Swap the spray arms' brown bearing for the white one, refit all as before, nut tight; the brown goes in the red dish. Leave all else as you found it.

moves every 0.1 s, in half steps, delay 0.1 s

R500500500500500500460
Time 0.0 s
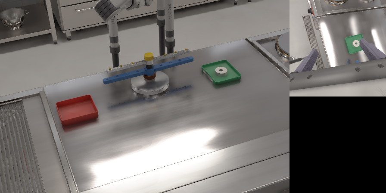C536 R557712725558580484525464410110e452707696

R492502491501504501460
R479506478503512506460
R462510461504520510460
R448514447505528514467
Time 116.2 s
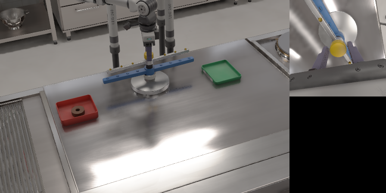C536 R494746660500600500484500599050e426696718

R500500500500392500500e496536487
R501500501500392500500
R500500500500392500500
R499500499500392500500e501502499
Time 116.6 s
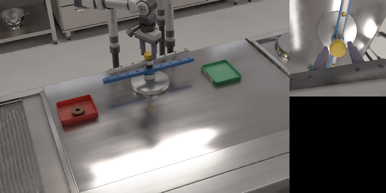C536 R494746660500600500420500560050e425703716

R500500500500390500500
R500498500501392499500
R500500500501392499500e501494501
R500500500500392500500
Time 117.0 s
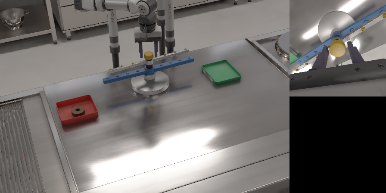C536 R494746660500600500401500487050e425706715

R500498500500390500500e501500499
R500500500501390499500e501492501
R500502500501392499500
R500500500500392500500
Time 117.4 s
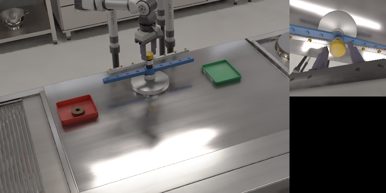C536 R494746660500600500439500420050e425704716

R500500500500392500500e501494501
R500500500500392500500
R500498500500392500500
R500500500501390499500e500498500
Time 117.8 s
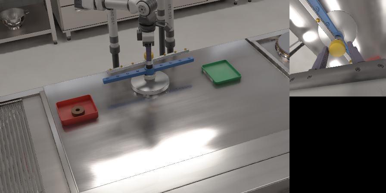C536 R494746660500600500512500401050e425704716

R500500500503392500500e501490501
R500500500501392501500
R500500500500392500500e501496501
R500500500501392499500e499492504
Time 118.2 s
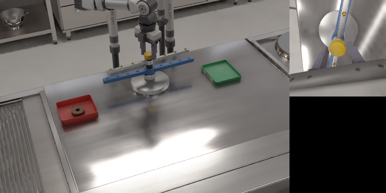C536 R494746660499600500579500438050e426705715

R500498500501392499500
R500500500501390499500e500498500
R500502500500390500500e500494503
R500498500500392500500
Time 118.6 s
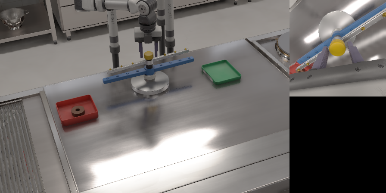C536 R494746660500600500599500512050e425705715

R500498500500398500500
R500500500500434500500
R500502500
hold
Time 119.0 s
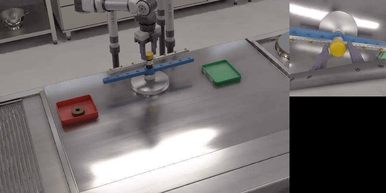C536 R494746660500600500571500571050e425707715

R500500500501500501476
hold
hold
hold
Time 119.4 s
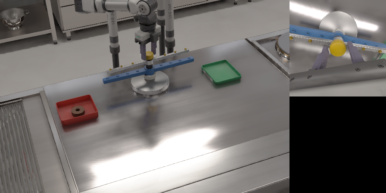C536 R494746660499600500569500572046e426707714

hold
hold
R500500500500508500500
R500500500499548499500
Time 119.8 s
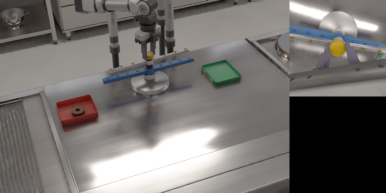C536 R494746660499600500570500572038e426707714

R500500500499590499500
R499500499500610500500
R500500500499614501500e501464513
R500500500499616501500
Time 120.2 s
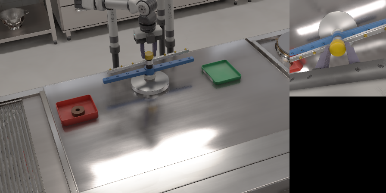C536 R494746660500600500598500518038e425704715

R500500500499616501500
R500500500499616501500
R500502500499616501500e504478507
R500502500499616501500e503490503
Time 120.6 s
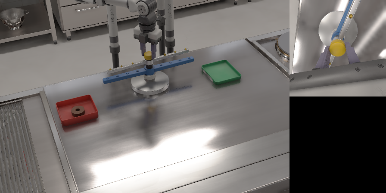C536 R494746660500600500579500439038e426697718

R500502500500616503500e503496500
R500502500500616503500e501502499
R501502499499616501500
R501502499499616501500e500504497
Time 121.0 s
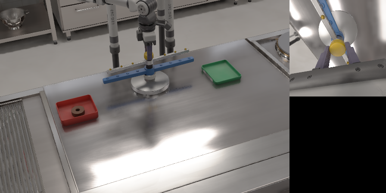C536 R494746660500600500508500400038e426696719

R501502499499616501500
R501502499499616501500e500504497
R500502497499618501500e501502499
R500502497499618501500e503496500
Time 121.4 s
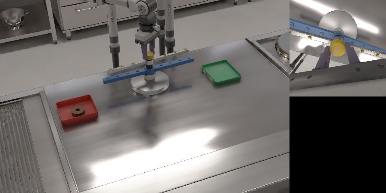C536 R494746660500600500432500427038e426695719

R500502497499616501500e501500499
R500502497500616503500e503494500
R500502497500616503500e501504496
R500502497499616504500e501498499
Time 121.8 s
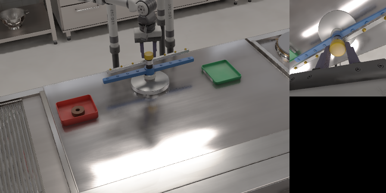C536 R494746660501600500400501502038e426695719

R500502497499616504500e503500497
R499502499500616503500e504496499
R499502499500616503500e504494499
R499502499500616503500e504500496
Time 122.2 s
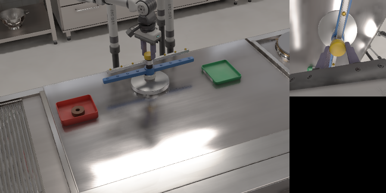C536 R494746660501600500434501575038e426696719

R499502499500616503500
R499504499501618501500e510476504
R499504499501610501500
R499504499501570501500
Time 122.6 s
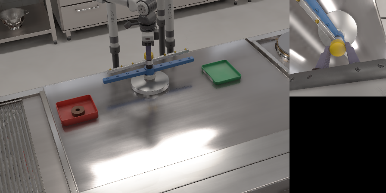C536 R495746660501600499511501599038e427693720

R499502499501528501500
hold
hold
R499502499501498501512
hold
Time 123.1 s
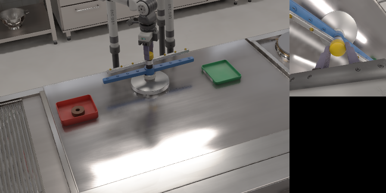C536 R495746660500600499532501595038e428690721

hold
hold
R500500500500492500500
R500500500500454500500
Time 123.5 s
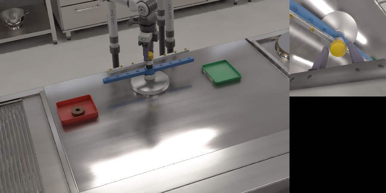C536 R494747660500600500532500595050e428690720

R500500500501412499500
R500500500501388499500
R500500500500384500500e492542486
R501500501500384500500
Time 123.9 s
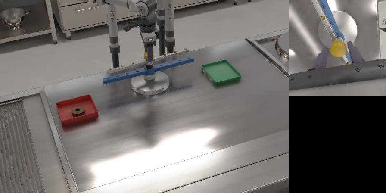C536 R494747660500600500470500595050e426695719

R501500501501384501500
R500500500501384501500
R500500500501386499500
R500500500501386499500e499514496
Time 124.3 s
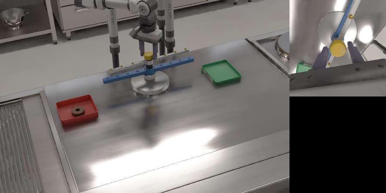C536 R494747660499600500409499542050e426702716

R500500500501384499500e500500500
R500500500500384500500
R500500500500384500500e499504499
R500500500501384499500e499498501
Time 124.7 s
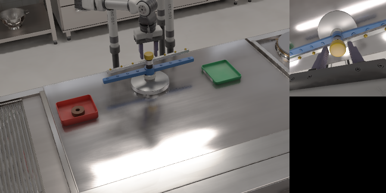C536 R494747660500600500408500462050e425704715

R500500500501384499500
R500500500501384499500e500502500
R501500499500384500500e501494501
R500500500500386500500
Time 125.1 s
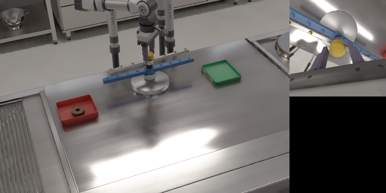C536 R494747660500600500467500406050e425705715

R500500500501386499500e500492503
R500500500501384499500
R500498500500384500500
R500500500500384500500e500500500
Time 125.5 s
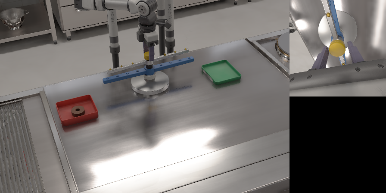C536 R494746660500600500547500412050e425704715

R500500500503384500500e501490501
R499500501503384500500e500498500
R500500500501384499500e500494503
R500500500501384499500
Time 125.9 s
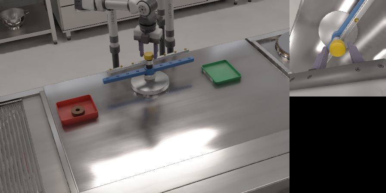C536 R494746660500600500597500475050e425705715

R500498500500384500500
R501500499500384500500
R500502500500392500500
R500500500500432500500
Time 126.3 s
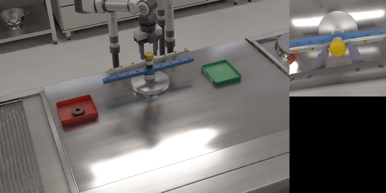C536 R494746660500600500584500555050e425708714

R500500500500474500500
hold
R500500500500500500476
hold
hold
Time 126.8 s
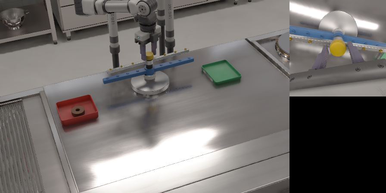C536 R494746660500600500571500571050e425710714

hold
hold
hold
R500500500500508500500
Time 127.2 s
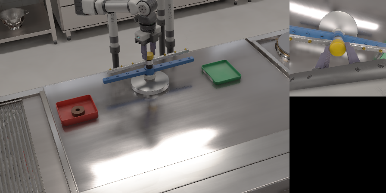C536 R494746660500600500571500571039e425710714

R500500500500546500500
R500500500500588500500
R500500500500612500500
R500500500500616500500e501462513
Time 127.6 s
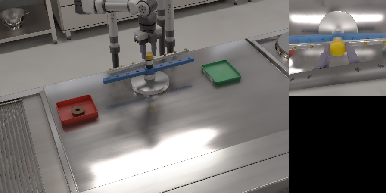C536 R494746660500600500589500545038e425708714

R500502500499616501500
R500502500499616501500
R500502500499616501500
R500502500499616501500
